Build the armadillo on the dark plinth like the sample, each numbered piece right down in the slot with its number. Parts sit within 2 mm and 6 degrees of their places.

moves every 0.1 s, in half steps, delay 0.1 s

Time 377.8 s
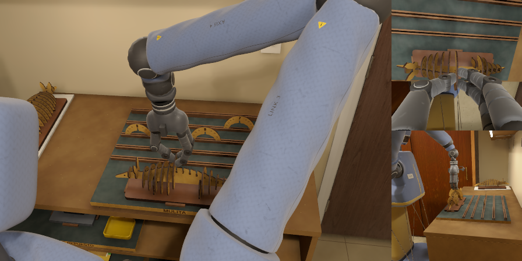C540 R478688438508600499598492483000t500490675i515510677m485510677e557555388

R497508499
R499508498
R499508498
R497510499
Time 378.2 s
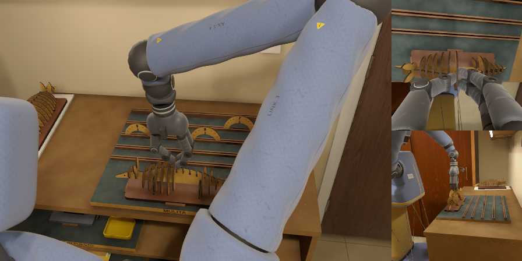C540 R478690438508600499598492483000t500490675i515510677m485510677e557556390

R496508497
R496506497
hold
hold
R497502499t500518491i500484493m500484493
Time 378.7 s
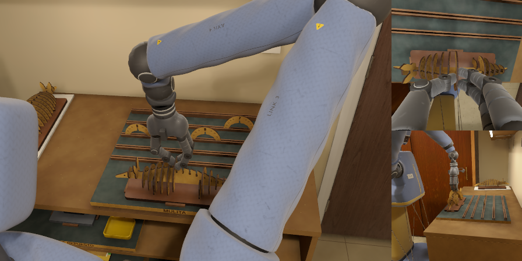C540 R478691438508600500598492483000t500490675i515510677m485510677e557557391

R497498499t500505497i500495498m500495498
R496492497t500499500i500501500m500501500
R496484497t500498500i500502500m500502500
R498474496t500498500i500503500m500503500
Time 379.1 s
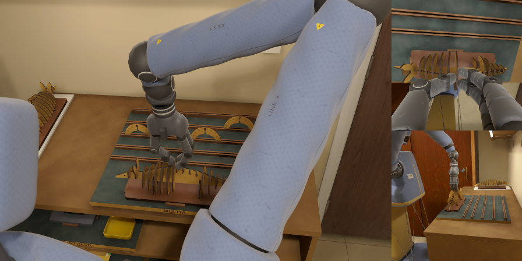C540 R478690438508600499598492483001t500488676i515511678m485512678e557556390

R498468496
R496472497499500498500e499486489
R497480499t500498500i500502500m500501500e496488493
Rt500497500i500502500m500502500e500496496
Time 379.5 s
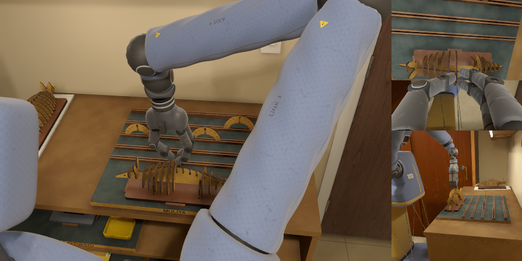C540 R478685437509600499598491483005t500486676i515514678m485514677e557554387

R497496499t500497501
hold
Rm500501501
R498498496t500495500i500505500m500505500
R507498496t500487500i500514500m500513500
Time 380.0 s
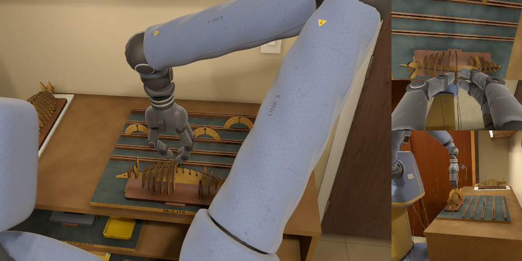C540 R478684438509600499598491483010t500483676i515515678m485516678e556553387

R516498496501500502500t500479500i500521500m500520500
R530496494t500475500i500525500m500525500
R543496492500498504500t500479500i500521500m500521500
R545496491
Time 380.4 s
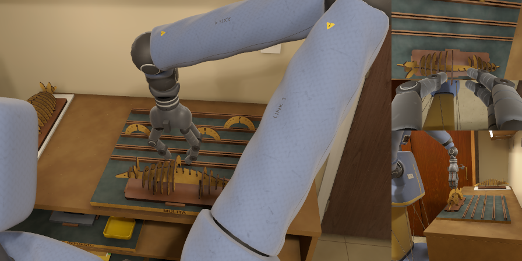C540 R482684437508600499598492483050t500462677i515535678m485535678e561554384

R538498492501500502500e540510473
R521498496m500503500e523504484
R505496497500500500500e510502493
R499498498
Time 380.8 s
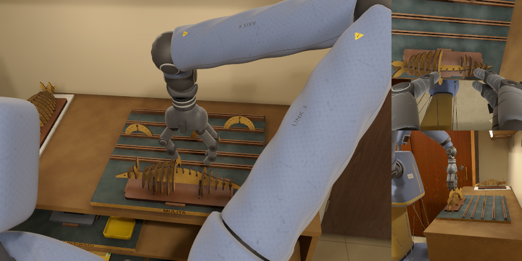C540 R490684436505600500598495483075t500450677i515548678m485548678e569556379

hold
hold
hold
hold
hold
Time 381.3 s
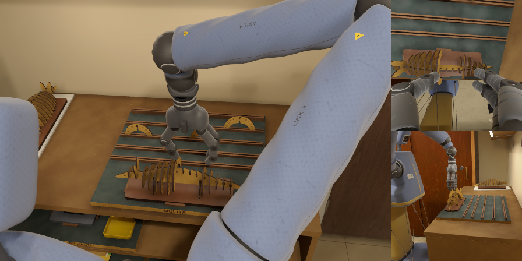C540 R490684436505600499598495483076t500450677i515548678m485548678e569556378

hold
R496500497
R496502497500498500500
R496506497
R496508497499500498500
R497508499
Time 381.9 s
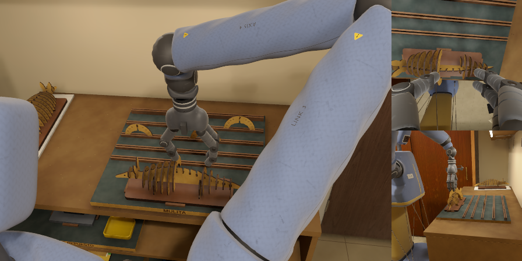C540 R490685436505600499599495484075t500450677i515548678m485548678e569556379

R499510498
R501512497
R501514497
R499514498
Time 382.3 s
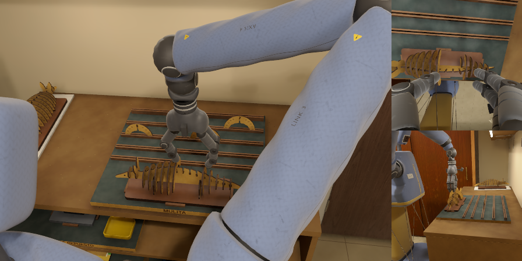C540 R490687436505600499599495484074t500451676i515548678m485548678e570557380

R496514497t500498501
R496514497
R498514496t500498501
R499514498500500496500t500498501
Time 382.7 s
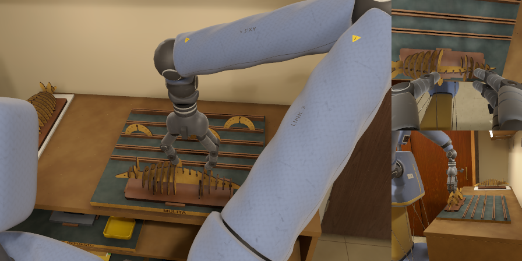C540 R490689436505600499599495484075t500450676i515548678m485548678e570558381

R499512498
R499510498499500494500
R501512497
R501514497499500494500
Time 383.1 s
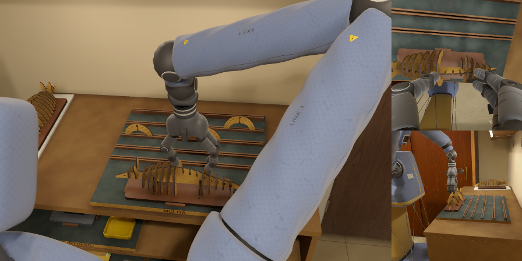C540 R490691436506600499599494484076t500450677i515548678m485548678e569559382

R501516497498500492500
R499498498500500496500
hold
hold
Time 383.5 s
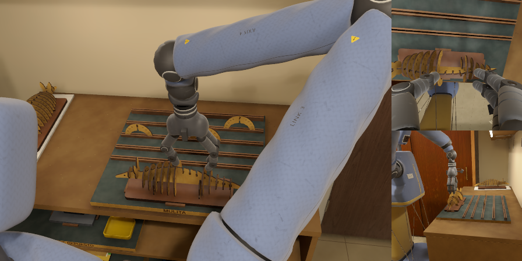C540 R490690436505600500599495484076t500449677i515548678m485548678e570559382

hold
hold
hold
R498492496497500495500t500499500
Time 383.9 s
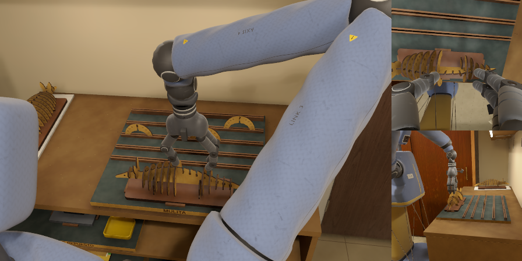C540 R490690436506600500599494484076t500450677i515548678m485548678e569559382

R496484497
R495486498
Rt500501499
R499496498
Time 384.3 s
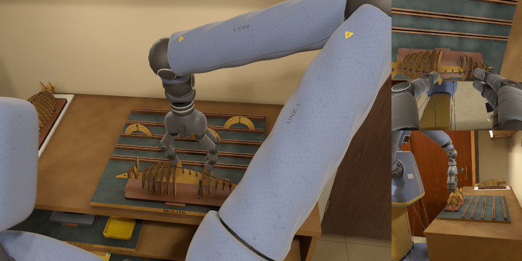C540 R490688436508600498598492485077t500449677i515548678m485548678e567557382

Rt500501500
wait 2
R496498502502504499500t500508500i500492500m500492500
R490498507502508499500t500512500i500488500m500488500
R477500525500518500500t500512500i500488500m500488500
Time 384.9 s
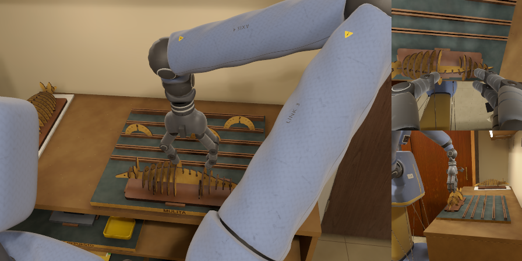C540 R490688436509600499598491483073t500452677i515547678m485547678e567557382

R464502545500530500500t500512500i500488500m500488500
R445506570501546502500t500512500i500488500m500488500e451514558
R431508586501558502500t500513500i500488500m500488500
R423508597503566501500t500513500i500488500m500488500
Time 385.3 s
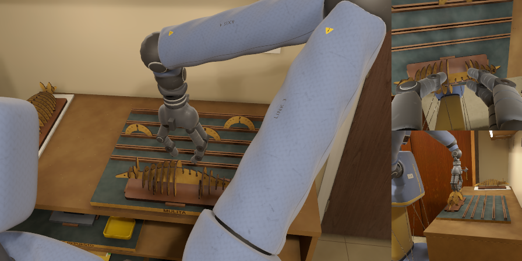C540 R483689446508600497592492462041t500468677i515531678m485532678e559559391

R420510603503570501500t500502500i500499500m500499500
R419514606503572501500t500509497i500493498m500493498
R418516604503572501500t500504500i500497500m500497500e421548575
R418518604503572501500i500496500m500496500e420550572
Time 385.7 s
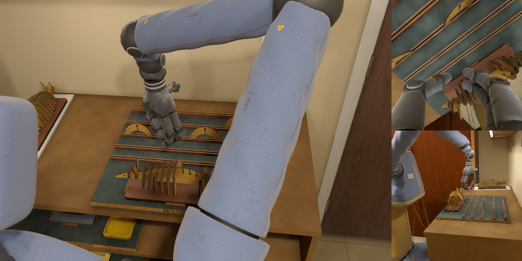C540 R466692468505600494561492421023t500478676i515523678m485523678e543566409

R418518604504572500500t500500501i500497501m500497501
R424518598504568500500t500508497i500494498m500494498
R431520590503562501500t500499500i500499500m500498500
R445522570504548503500t500498501
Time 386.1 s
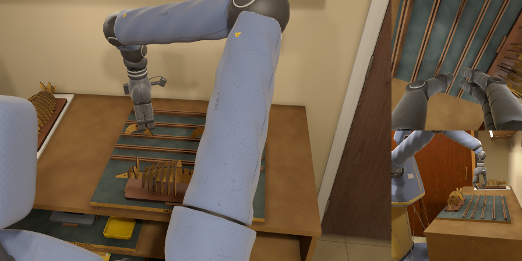C540 R449697490502600492513492401012t500483676i515517678m485518678e524577423

R462524548504534500500
R479522526504520500500
R489522510503510501500
R497520504
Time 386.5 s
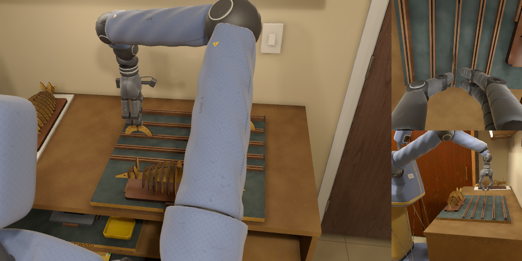C540 R440702502500600493486493401014t500481677i515517678m485517678e515586430

R498522501
R497518499
R496512497
hold
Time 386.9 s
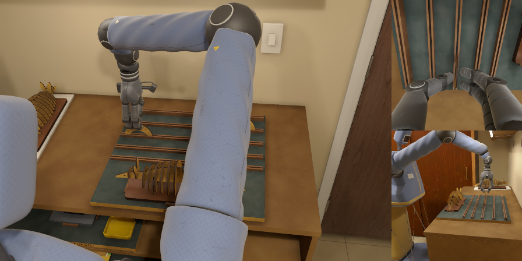C540 R440707503499600494484494401014t500481677i515517678m485517678e515590432

R499500498
hold
hold
hold
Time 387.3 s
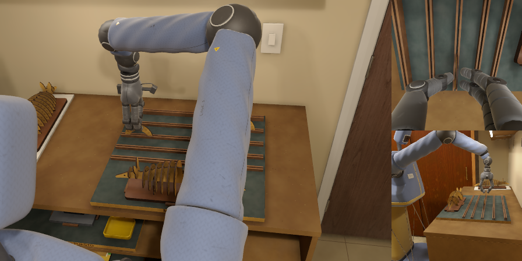C540 R440708503499600494484494401014t500481677i515517678m485517678e516590432

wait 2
R496498497t500506499i500496500m500496500
R496500497
Rt500505500i500496500m500496500
Rt500504500i500496500m500496500
Rt500504500i500496500m500496500
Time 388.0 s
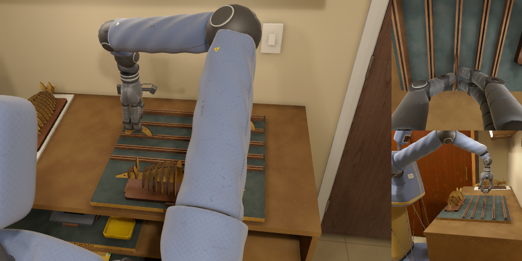C540 R440709503499600494484494401005t500487676i515514678m485514678e515590432

Rt500502500i500496500m500495500
Rt500505498i500497499m500497499
Rt500516492i500489495m500489495
Rt500526485i500481490m500481490
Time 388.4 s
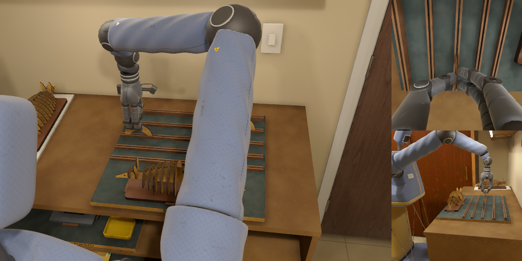C540 R440708503499600494484494401001t500488677i515511678m485511678e516590432

R498496496t500528483i500479489m500478489
R498486496i500479490
R498472496e491484496
R500448496500502500500t500527485i500479490
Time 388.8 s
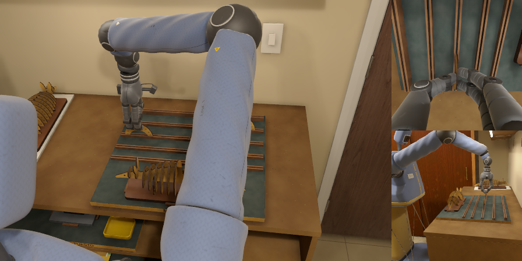C540 R440708502499600494484494401000t500490675i515510677m485510677e516590432

R505426488500506500500
R520418472500516500500e514438466
R534420452499530498500e536434455
R552424429499546498500e576454451
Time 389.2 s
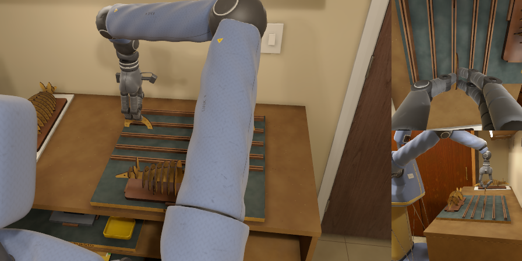C540 R442694500499600494478494403000t500490675i515510677m485510677e518580426

R566432413498558501500e598454437
R578442401496566502500e613462430
R580452393496568502500e622484430
R582468392496572500500e617482421
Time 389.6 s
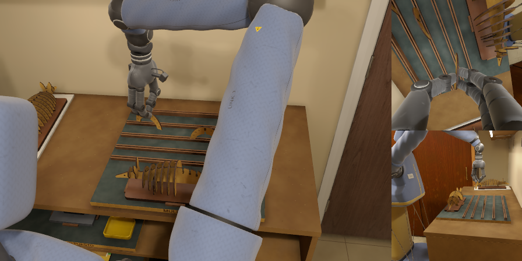C540 R456680482496600495442494419000t500490675i515510677m485510677e538568412

R582480392496572500500e608484417
R582494392496572500500e614506420
R582510392496572500500e617530426
R579528398496568500500e611542431
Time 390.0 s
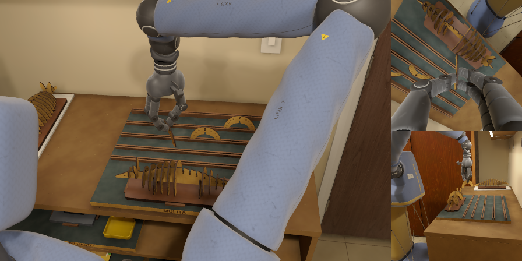C540 R474675459494600497409493460000t500490675i515510677m485510677e564566394

R571542406497564499500e600548436
R557554422497552499500e579550452
R540556442496536500500e558548469
R521544467497522499500e536536487
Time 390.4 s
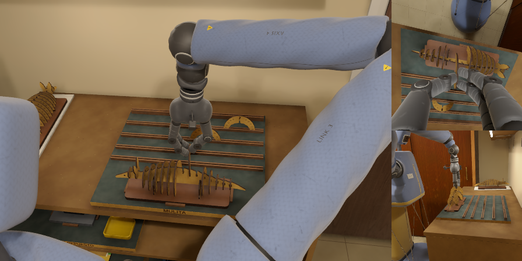C540 R490684440492600500400492505000t500491675i515511677m485511677e585575380

R508526485500510500500e520522495
R501508493500504500500
R498500496
hold
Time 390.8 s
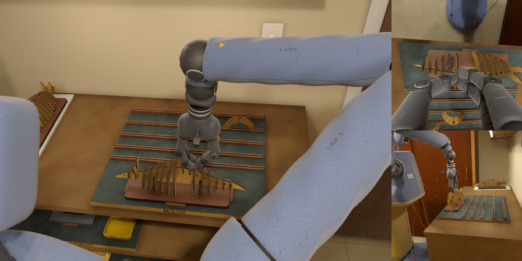C540 R493691435492600500402492516000t500491675i515511677m485511677e590579378

hold
hold
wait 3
R498498496500498500500
Rt500526485i500478489m500478488
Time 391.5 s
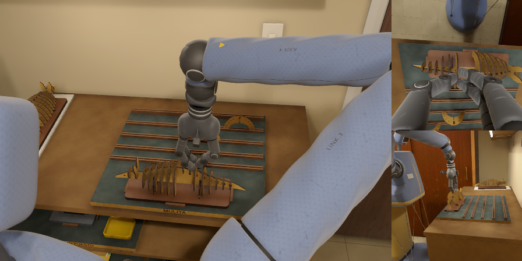C540 R493691435492600500402492516000t500491675i515511677m485511677e590579378

R498498496500498500500
R496502497503498501500
R497506499
R499508498500500500500
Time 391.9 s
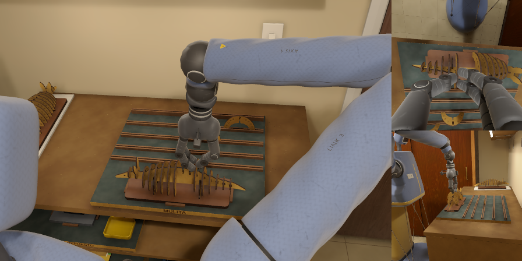C540 R493691435492600501401492515000t500491675i515511677m485510677e590580378

R499510498
R496510497
R496510497
R497512499
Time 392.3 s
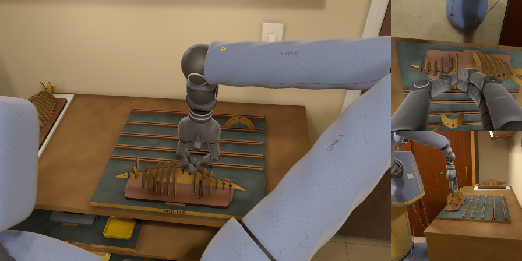C540 R493693435492600500401492515000t500491675i515511677m485510677e590581379

R497512499
hold
R498504496
hold
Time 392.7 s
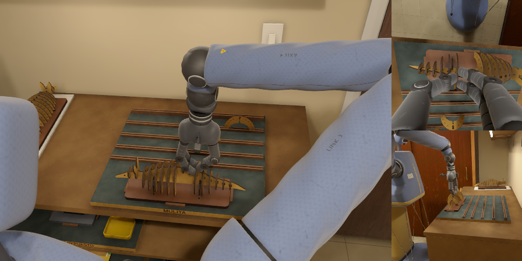C540 R493695435492600500401492515000t500491675i515511677m485510677e590582379

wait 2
Rt500521489i500482491m500482491
R496496497t500508496i500493497m500493497
R496492497t500499500i500501500m500501500
R497486499t500498500i500502500m500502500
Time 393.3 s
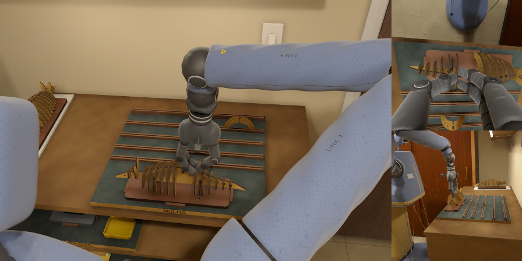C540 R493695435492600500401492515000t500490675i515511678m485511677e591582379

R499476498t500497500i500503500m500503500
R498470496e502486486
R496474497m500501500
R496482497t500497500i500501500m500501500
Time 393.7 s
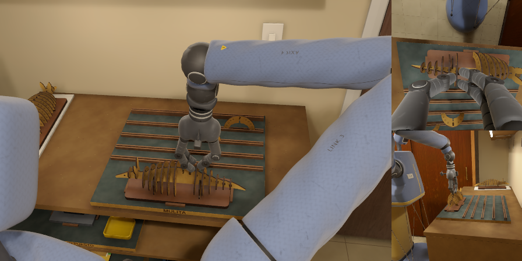C540 R493691435492600500401492515005t500487676i515514678m485514677e590580378

Ri500501500
Rt500497501m500501500
Ri500501500
Rm500501501
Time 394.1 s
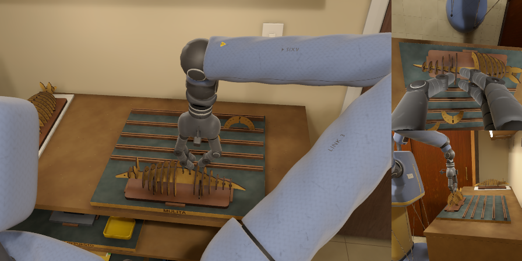C540 R493689435492600500401492515009t500484676i515515678m485515677e590579377

Rt500495500i500505500m500505500
R489496501t500487500i500513500m500513500
R480496501t500479500i500521500m500521500
R466496504t500475500i500525500m500525500
R456496506t500479500i500521500m500522500
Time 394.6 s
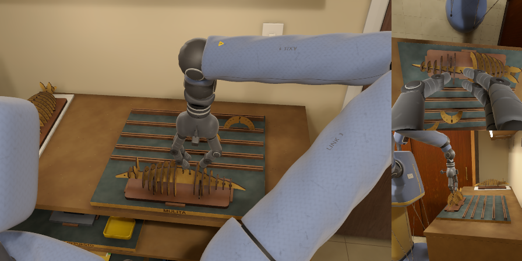C540 R491689435492600500401492515034t500471677i515527678m485527678e589579378

R453496505498502501500
R458496505e478502518
R474496502i500503500m500502500
R488496499
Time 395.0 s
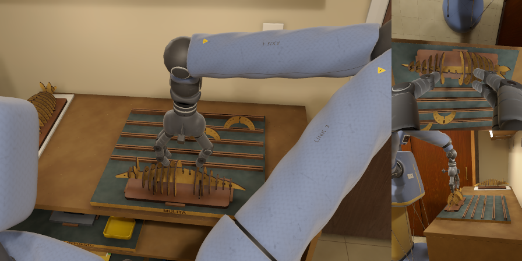C540 R482689437491600500402492516074t500451677i515547678m485548678e582577385

hold
hold
hold
R496498497
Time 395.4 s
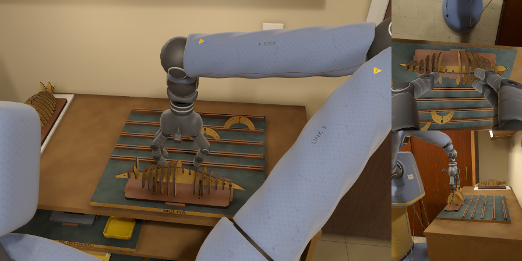C540 R481689437491600500402491516076t500450677i515548678m485548678e582577385

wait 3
R499500498
R498504496
R496506497501502502500
R496508497
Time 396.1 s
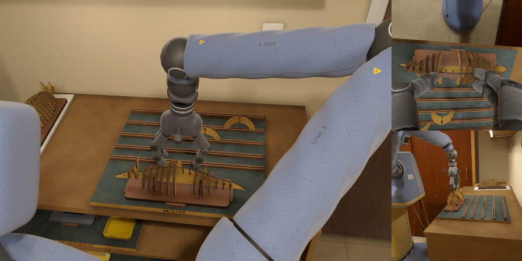C540 R481689437491600500402491516076t500450677i515548678m485548678e582578385

R496508497501500502500
R495508498
R496510500
R497512499501500502500
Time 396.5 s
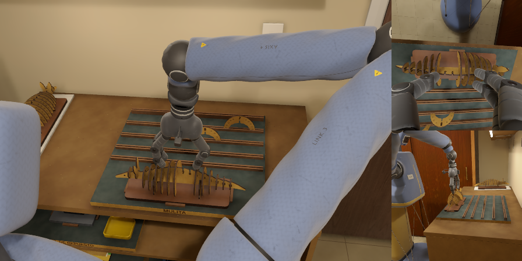C540 R481691436490600500402490516076t500450676i515548678m485548678e582579385

R496512497
R496510497502500504500
R496512497
R496514497501500506500
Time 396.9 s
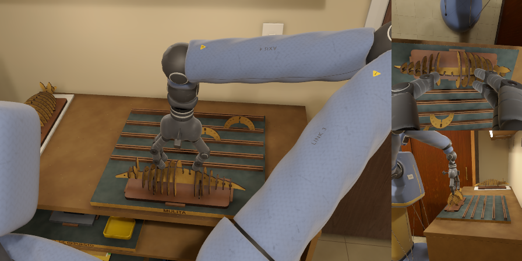C540 R481692436490600501402490516076t500450676i515548678m485548678e583580386

R496516497t500499501
R499498498500500500500
R499498498499500503500t500499502
hold
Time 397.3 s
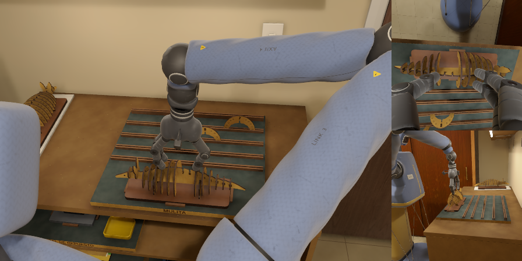C540 R481692436491600501402491516075t500451676i515548678m485548678e582580387

R499500498
hold
hold
R498492496501500506500
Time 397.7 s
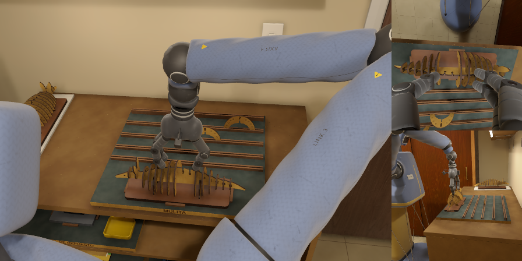C540 R481692437490599501402490516075t500450677i515548678m485548678e583580386

R498484496
hold
R497492499t500500499
Rt500501499
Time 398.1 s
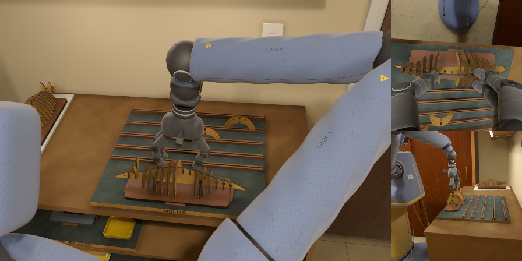C540 R481690436487599501402487516076t500449677i515548678m485548678e585581384

hold
Rt500504500i500496500m500496500
R499498503500496500500t500512500i500488500m500488500
R502498508501490497500t500512500i500488500m500488500
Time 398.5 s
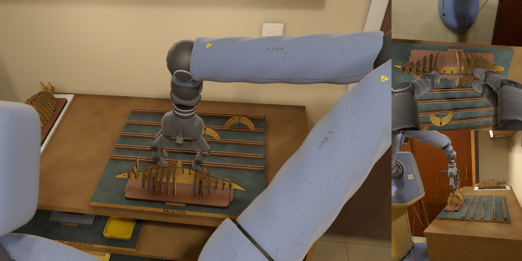C540 R481690437487599501402487516072t500452677i515547678m485546678e585581384

R506500526501478497500t500512500i500488500m500488500
R512500546501464497500t500512500i500488500m500488500e486492512
R520504566501448497500t500512500i500488500m500488500e471476514
R525504581503436496500t500512500i500488500m500488500e464478522
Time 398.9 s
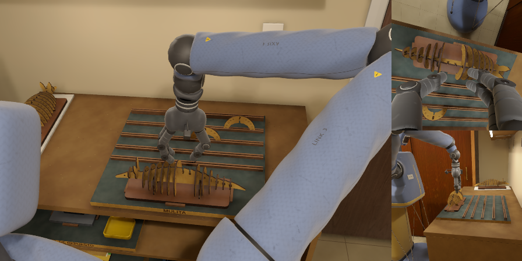C540 R483691444488599498401488495040t500468677i515531678m485531678e583580386

R528504587503430496500t500511500i500488500m500489500e460486531
R529508589503428496500t500507498i500495499m500495499e456490538
R527510589503426496500t500504500i500497500m500497500e449488541
R528510591504426496500t500507498i500495499m500495499e443488542
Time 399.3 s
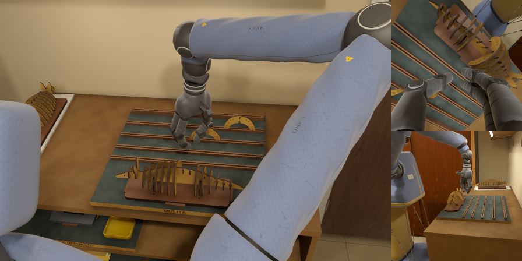C540 R490693463492599493417489446017t500480676i515520678m485520678e574576392

R528512591504426496500t500500501i500498501m500498501e437486543
R529516593504424496500t500506497i500494498m500494498e433490545
R526518583504430496500t500497501i500501500m500500501e445506546
R522520570504442496500e463524543
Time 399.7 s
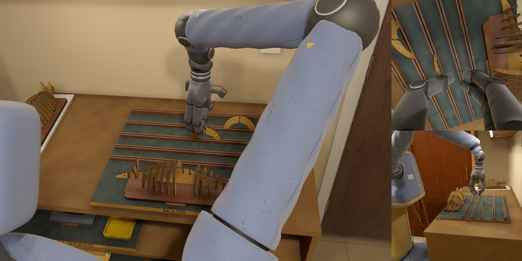C540 R497696483497600492458491410008t500485675i515515677m485515677e560573401

R515524548504460498500i500502501m500502501e487538536
R507526528504476498500i500501501e500540527
R503526510504488498500
R498524501
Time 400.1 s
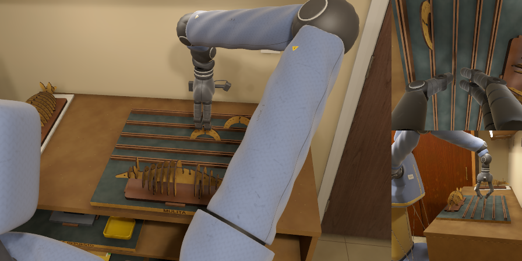C540 R501702493500600493484493402014t500481676i515518678m485517678e555579409

R497522499
R497518499
R499510498
hold
